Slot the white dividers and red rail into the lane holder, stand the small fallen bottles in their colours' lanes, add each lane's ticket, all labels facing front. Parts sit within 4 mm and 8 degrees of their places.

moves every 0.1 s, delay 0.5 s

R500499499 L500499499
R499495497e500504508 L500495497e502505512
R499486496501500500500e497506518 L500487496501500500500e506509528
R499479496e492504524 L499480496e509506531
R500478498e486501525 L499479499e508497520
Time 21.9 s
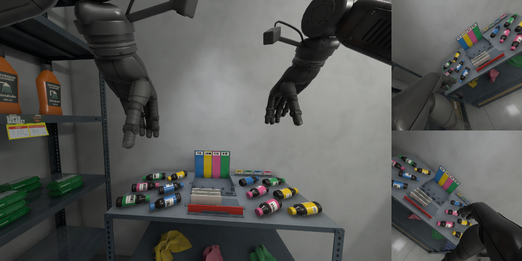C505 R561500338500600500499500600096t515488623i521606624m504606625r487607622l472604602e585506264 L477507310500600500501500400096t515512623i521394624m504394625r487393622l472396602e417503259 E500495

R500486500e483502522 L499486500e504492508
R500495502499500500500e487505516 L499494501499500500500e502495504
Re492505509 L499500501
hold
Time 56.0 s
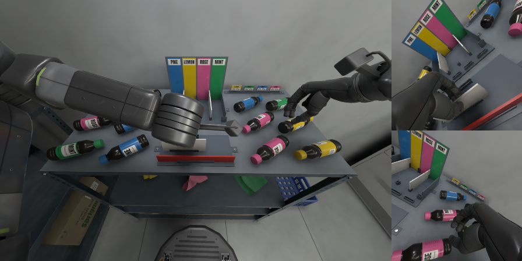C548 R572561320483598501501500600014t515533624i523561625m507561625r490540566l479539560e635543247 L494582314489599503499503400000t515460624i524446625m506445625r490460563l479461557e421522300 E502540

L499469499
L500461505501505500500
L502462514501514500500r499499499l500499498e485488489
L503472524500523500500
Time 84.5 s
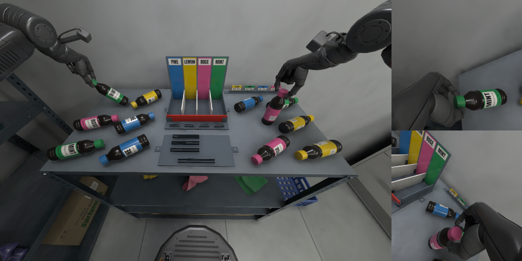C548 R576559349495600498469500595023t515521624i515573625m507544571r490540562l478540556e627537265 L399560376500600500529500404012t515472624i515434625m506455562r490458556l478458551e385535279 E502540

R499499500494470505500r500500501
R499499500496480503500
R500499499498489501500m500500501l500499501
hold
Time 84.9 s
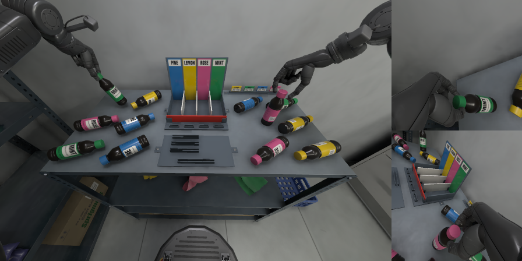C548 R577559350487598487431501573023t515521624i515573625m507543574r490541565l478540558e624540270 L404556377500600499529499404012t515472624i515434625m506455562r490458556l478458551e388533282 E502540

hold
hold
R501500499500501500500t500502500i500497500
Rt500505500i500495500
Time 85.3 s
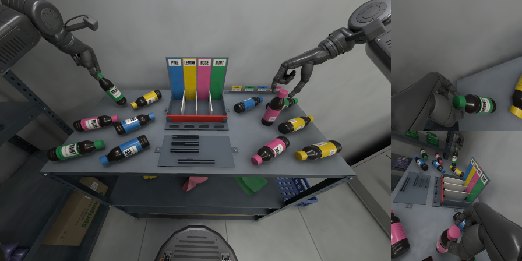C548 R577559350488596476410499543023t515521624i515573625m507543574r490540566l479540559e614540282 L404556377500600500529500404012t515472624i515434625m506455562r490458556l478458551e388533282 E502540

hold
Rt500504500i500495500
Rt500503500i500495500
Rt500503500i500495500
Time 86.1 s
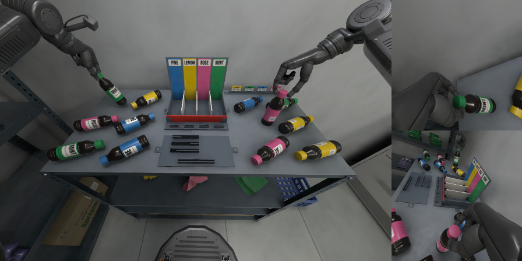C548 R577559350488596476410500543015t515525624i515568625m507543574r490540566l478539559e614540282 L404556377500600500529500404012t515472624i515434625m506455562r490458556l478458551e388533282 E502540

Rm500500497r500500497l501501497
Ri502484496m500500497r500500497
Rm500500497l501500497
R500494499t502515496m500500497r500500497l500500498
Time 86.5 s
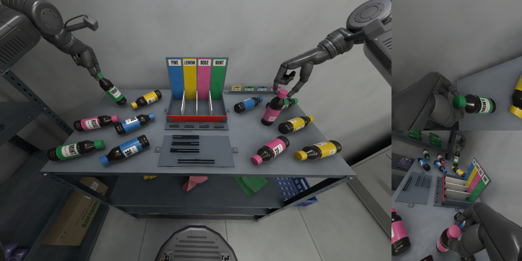C548 R577559350488596476410500543013t515527624i515566625m507544573r490540565l479539559e614540282 L404556377500600500529500404012t515472624i515434625m506455562r490458556l478458551e388533282 E502540

R500487499i503484495m500500497r500500497l500500498
R498477500500503500500
R494469501500507500500m500500497r500501497l500501498e494482502
R488467503499513500500
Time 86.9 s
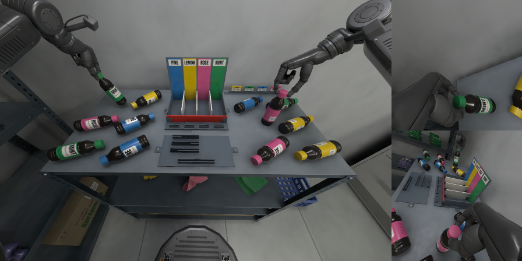C548 R577559350488596476410500543012t515528624i515565625m507544570r490540562l479540556e614540282 L404556377500600500529500404012t515472624i515434625m506455562r490458556l478458551e388533282 E502540

R481472506499520500500m500500497l500501498 Lt503484495r500499500
R476480508499525501500
R475487509499528501500m500501498r499501499l500501499
R475492509499529502500
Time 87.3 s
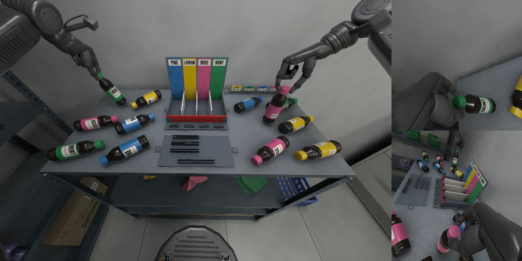C548 R576553350487596476412500547012t515527624i516565625m507544566r490540559l479540554e613536282 L404556377500600500529500404012t515472624i515434625m506455562r490458556l478458551e388533282 E502540

R474495510500530502500
R474496510500530502500r500502499e502492495
R473496509500530502500e500489496
R473496509499530502500e496485498
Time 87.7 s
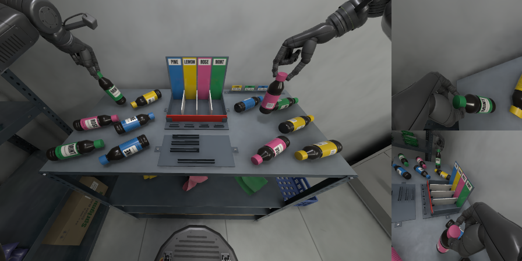C548 R568544353480596479429500570012t515527624i516565625m507544563r490541557l478541552e614532281 L404556377500600500529500404012t516472624i515434625m506455562r490457556l478458551e388533282 E502540

R473496508500530502500
R473496509500530502500
R473496509500530502500
R472496509500530502500
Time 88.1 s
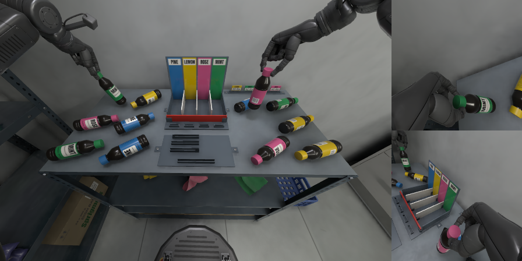C548 R558543358472595488460500592013t515527624i516565625m507545563r490543556l478542551e615530278 L404556377500600500529500404012t516472624i515434625m506455562r490457556l478458551e388533282 E502540

R473496509500530502500 Lt501484496
R473497508501529502500
R472496509501530502500e466480515
R472496509501530502500e461479515
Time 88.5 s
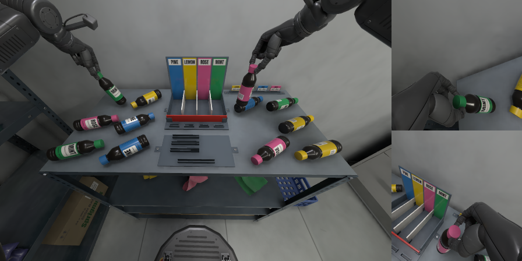C548 R548543362467594499497500600013t515527624i516565625m507545563r490543556l478542551e612524279 L404556377500600500529500404012t516472624i515434625m506455562r490457556l478458551e388533282 E502540

R472495509501530502500t503516495e455480516
R472496508501530502500e451483516
R472496509501529501500e447487516
R472496509501530501500e442490515
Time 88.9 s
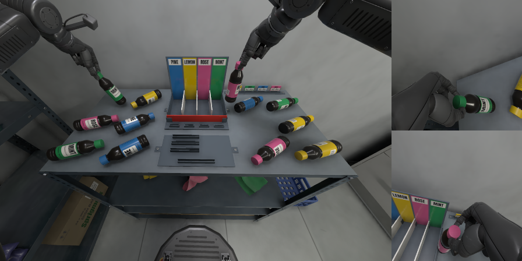C548 R537542366467594512534500594013t515527624i516565625m507545563r490543556l478542551e602517284 L404556377500600500529500404012t515472624i515435625m506455562r490457556l478458551e388533282 E502540

R472496509502530501500e437494514
R472497509502530501500e432499512
R472497509502529501500
R475496508502526501500e431514509
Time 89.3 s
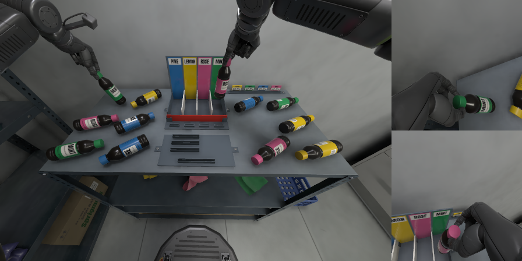C548 R527541370472593525567500574013t515527624i516565625m507545563r490543556l478542551e585510290 L404556377500600500529500404012t515472624i515435625m506455562r490457556l478458551e388533282 E502540

R480497506502521501500
R488498503501514501500
R495498501501507500500
hold
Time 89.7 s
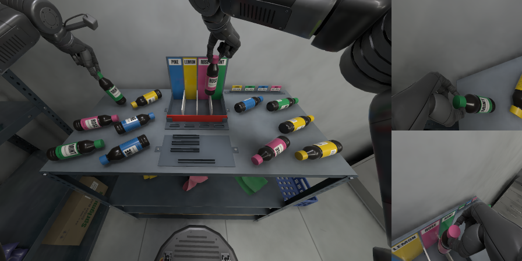C548 R516540375483592535590500544013t515527624i516565625m507545563r490543556l478542551e560509294 L404556377500600500529500404012t515472624i515435625m506455562r490457556l478458551e388533282 E502540

hold
hold
hold
hold
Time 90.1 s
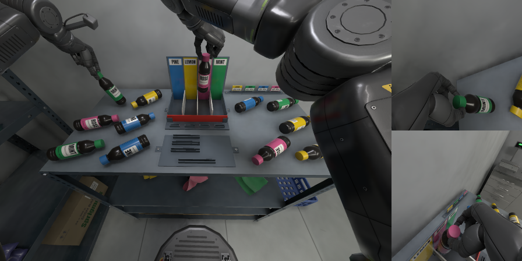C548 R511540377490591539597500524013t515527624i516565625m507545563r490543556l478542551e544513295 L404556377500600500529500404012t515472624i515435625m506455562r490457556l478458551e389533282 E502540

R502499498499500500500
R502499497498500499500
R503500497496499499500
R503501497495499498500
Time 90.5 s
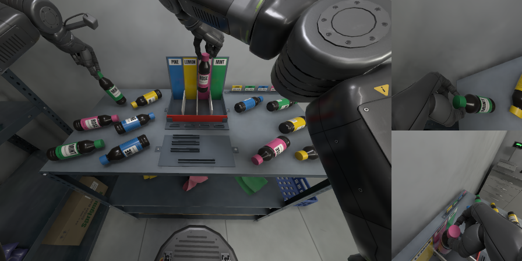C548 R510540377491591540597500524013t515527624i516565625m507545563r490543556l478542551e543513295 L404556377500600500529500404012t515472624i515435625m506455562r490457556l478458551e389533282 E502540

R502504499495499498500
R501508501495499498500
R502510502496499499500
R502510502497500499500
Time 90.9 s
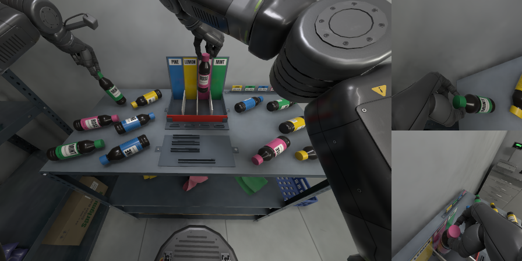C548 R511540377491592538597499524013t515527624i516565625m507545563r490543556l478542551e543514295 L404556377500600500529500404012t515472624i515435625m506455562r490457556l478458551e389533282 E502540

R502506501
hold
Lt500484495
hold
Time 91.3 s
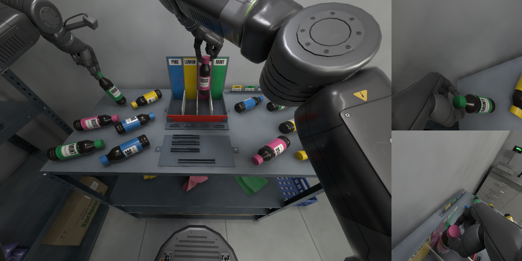C548 R511543378493595531597499526013t515527624i516565625m507545563r490543556l478542551e539517296 L404556377500600500529500404012t515472624i515435625m506455562r490457556l478458551e389533282 E502540

hold
hold
hold
R503498497
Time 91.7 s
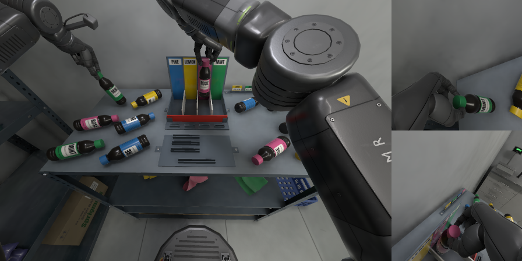C548 R511545378494595530597498525013t515527624i516565625m507545563r490543556l478542551e537518296 L404556377500600500529500404012t515472624i515435625m506455562r490457556l478458551e389533282 E502540

hold
hold
hold
R501504498500498500500
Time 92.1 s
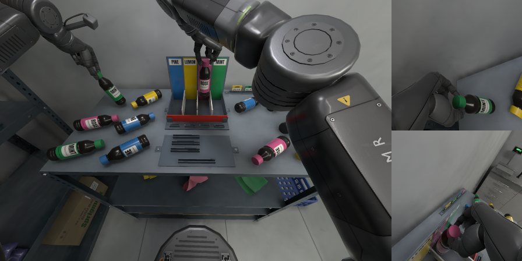C548 R511545378494595530597498525013t515527624i516565625m507545563r490543556l478542551e537518296 L404556377500600500529500404012t514472624i515435625m506455562r490457556l478458551e389533282 E502540

R501510499500497500500
R502519499500496500500
R503522500500496500500e515513509 Lt503484496
R502521499e513514507
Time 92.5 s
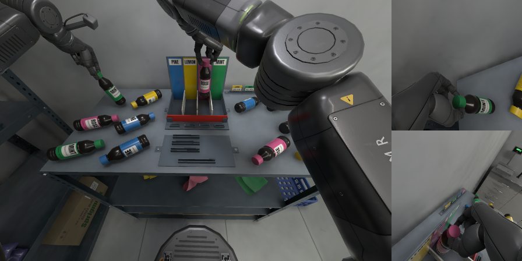C548 R511545378494595530597498525013t515527624i516565625m507545563r490543556l478542551e538518296 L404556377500600500529500404012t514472624i515435625m506455562r490457556l478458551e389533282 E502540

R502515499e506512505
R501507498e500506502
Re497501500
R501498498
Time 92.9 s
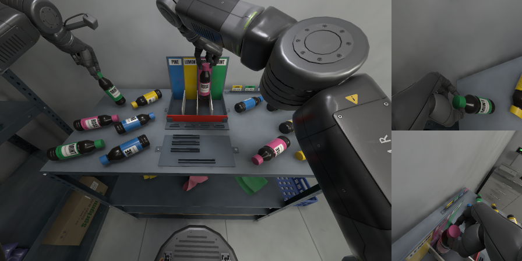C548 R511551379493595529596498530013t516527624i516565625m507545563r490543556l478542551e543520298 L404556377500600500529500404012t514472624i515435625m506455562r490457556l478458551e389533282 E502540

hold
hold
hold
R501499500
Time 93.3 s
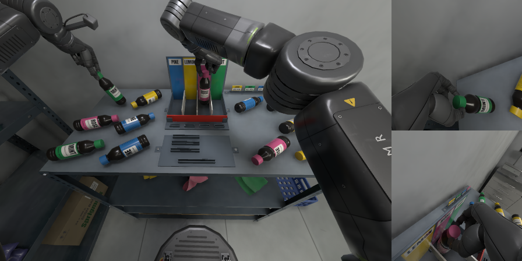C548 R511556379493595529595498530013t516527624i516565625m507545563r490543556l478542551e545522299 L404556377500600500529500404012t515472624i515435625m506455562r490457556l478458551e389533281 E502540

R500499500500501500500
R500500501500502500500
R500501501
R501503500
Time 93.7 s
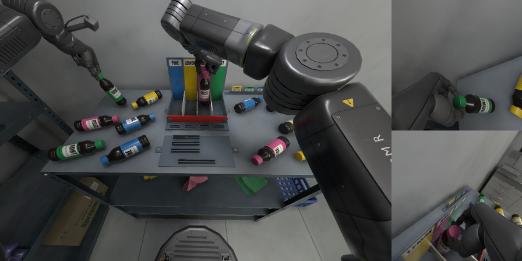C548 R512556379493595529595498530013t516527624i516565625m507545563r490543556l478542551e545523300 L404557377500600500529500404012t515472624i515435625m506455562r490457556l478458551e389533282 E502540

R502505499501501501500
R502504498
hold
hold
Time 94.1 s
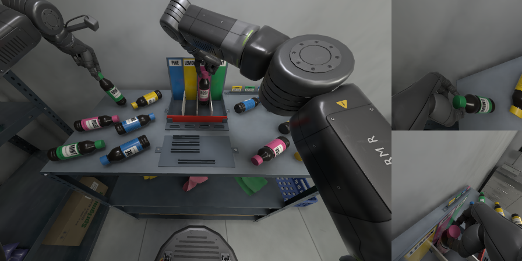C548 R511557380493595529596498529013t516527624i516565625m507545563r490543556l478542551e543523300 L404557377500600500529500404012t515472624i515435625m506455562r490457556l478458551e389533282 E502540

hold
R501503499t502512497i501489497
Rt500504499i500496499
Rt500499500i500501500
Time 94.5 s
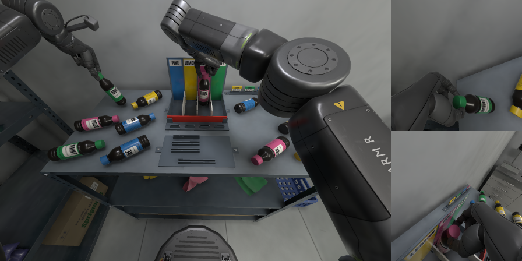C548 R511558380493595530596499528013t516527624i516565625m507545563r490543556l478542551e543524300 L404556377500600500529500404012t515472624i515435625m506455562r490457556l478458551e389533282 E502540

Ri500501500
Rt499498500i500502500
R502497499t499498500i500502500
R502487498t499496500i500503500
R502476497500498500500t500497500 L501495498
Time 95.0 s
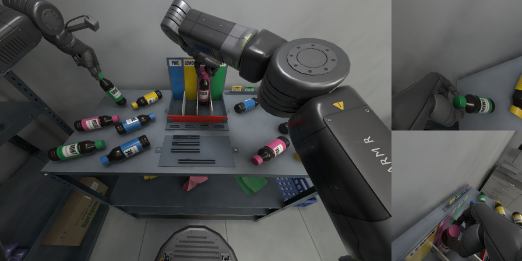C548 R511558380493595530596499528014t517527624i516566625m507545563r490543556l478542551e543524300 L404557377500600500529500404012t515472624i515435625m506455562r490457556l478458551e389533282 E502540

R501472492500489499500 L503488498500501500500
R502476487499479499500i500502500m500499504r500499502l500499502 L507479497500502501500
R504485483499472499500m500499506r500498506l500499503e551485499 L519470494498504506500
R505493481499469500500t499500500r500499504e555489497 L532466490497506512500
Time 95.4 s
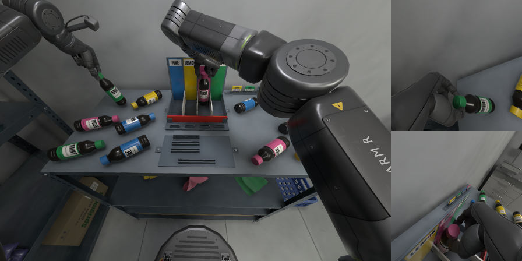C548 R511558380493595530596499528018t516523624i516569625m507545563r490543556l478542551e543524300 L404557377500600500529500404012t515472624i515435625m506455562r490457556l478458551e389533282 E502540

R506500478500468500500i499501500m499500506r500498506l501499505 L546471486497508515500
R509502474500468500500m499500506r500499505l501499504 L554480483497511516500
R513507466500468500500l500500503 L560490480497512516500e519485509
R518512460499468499500l500500502 L563494478498513516500e521485510
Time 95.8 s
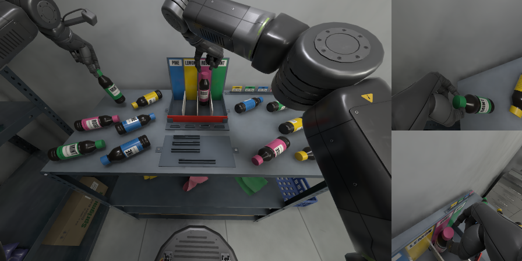C548 R511549377488596527588498548021t516522624i516571625m507544566r490542558l478541553e554518299 L407551377498600499527500404012t515472624i515435625m506455562r490457556l478458551e391530283 E502540

R524517453499468499500r500500501 L565497478499513515500e523485510
R528520448499468499500 L565497478499514515500
R531522444500469500500e569522468 L565498478499513515500
R533524443500471500500l501499501e566524462 L565498477500513516500
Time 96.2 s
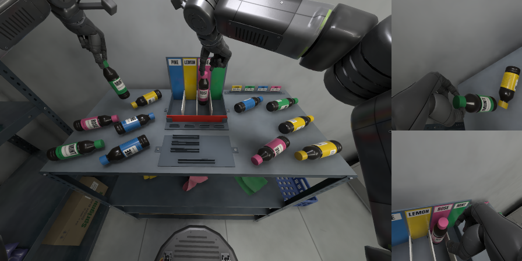C548 R513550369480596521565497576021t515522624i515572625m506543572r490540564l479540557e570517298 L421543372481598497516500401012t515472624i515435625m506455562r490457556l478458551e396525286 E502540

R534524442500472500500e562526456 L564498477501513515500
R534525442499472499500e556529453 L564498477502514515500
R533525442499472499500e550529448 L563499477503513515500
R532525443499472499500 L563499477503513515500t500484495
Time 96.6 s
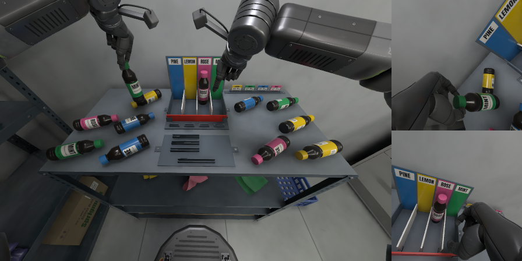C548 R523557349474596510524497597021t515522624i515573625m506543574r490541566l478540559e601524288 L447541363459591501497500400012t516472624i515435625m506455562r490457556l478458551e406518290 E502540

R532525442500472499500 L562499477504513515500
R532525444500472499500 L561499476505514515500
R527521452500476499500 L561499476506514515500
R520515463499482500500 L560499477506514513500e553490497
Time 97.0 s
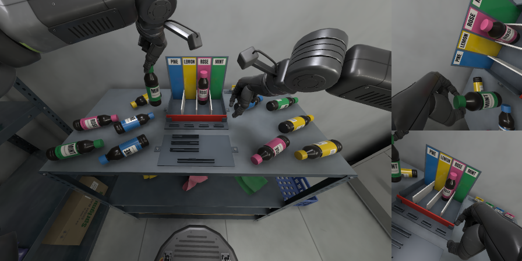C548 R535567328473596501489496599021t515522624i515573625m506543574r490540566l479539560e622534271 L470541356442581512480500402012t516472624i515435625m506455562r490457556l478458551e421512295 E502540

R510508479499489500500 L559499481504514509500e550492495
R504503491 L557498487502515505500
L552497500499517499500
L544497516496518494500
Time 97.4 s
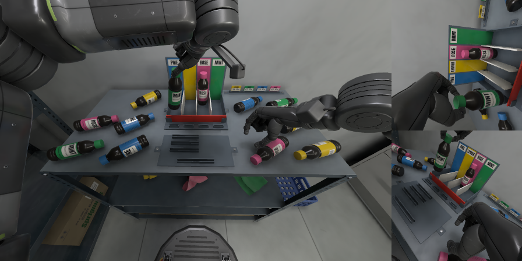C548 R545575309475597493459496591021t515522624i515573625m506543574r490540566l479539560e633542253 L490541349432569526465500406012t516472624i515435625m506455562r490457556l478458551e434510297 E502540

L531496535494518491500
R498499500 L519496549493517491500
L507496559493516491500e495519511
L500497561493514492500e498518509
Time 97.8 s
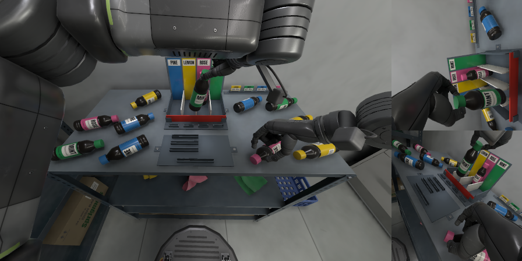C548 R549579302476596489447496585021t515522624i515573625m506543574r490540566l479539560e637546242 L515541344432560543446499416012t516472624i515435625m506455562r490457556l478458551e455508296 E502540

L497497553494512493500
L497497540496509495500
L498497522
L497497509500502498500
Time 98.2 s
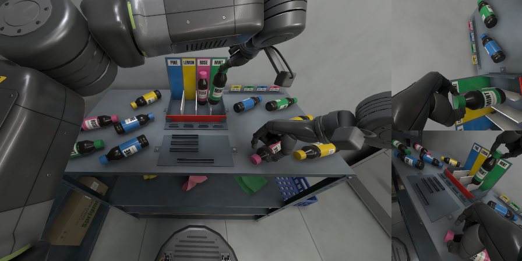C548 R549579302476596489447497585021t515522624i515573625m506543574r490540566l479539560e637546242 L525540360449570550429499430012t516472624i515435625m506455562r490457556l478458551e456514300 E502540

hold
hold
Lt499484495
L499499499
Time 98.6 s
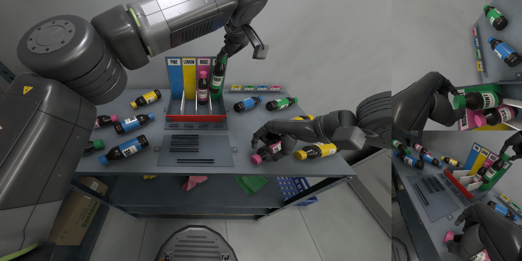C548 R549578302476596489447497585021t515522624i515573625m506543574r490540566l479539560e637546241 L525540376460577551421499439012t516472624i515435625m506455562r490457556l478458551e458519301 E502540

hold
R497499500 L498499498
hold
hold
